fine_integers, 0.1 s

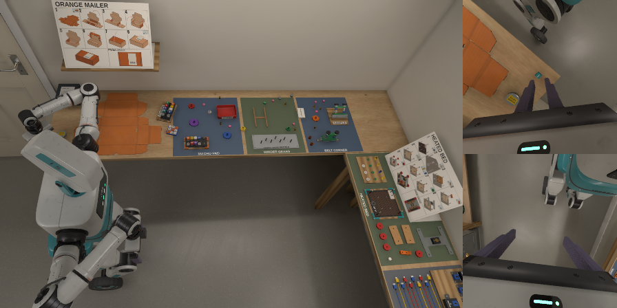R 303 -217 1064, 0 0 -100, 0 100 0, 128. L -218 391 859, 0 0 -100, -68 -73 0, 27. Base. Camera 511 -583 2394, 13 50 -86, 99 -10 10
30327,-21682,106422,30,31393,22,12800,-21833,39069,85929,-29246,11444,-37,2700,0,0,0

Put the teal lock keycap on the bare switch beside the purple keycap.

30312,-21688,106389,31,31395,24,12800,-21737,39040,85629,-30386,7926,-35,2700,12,0,0
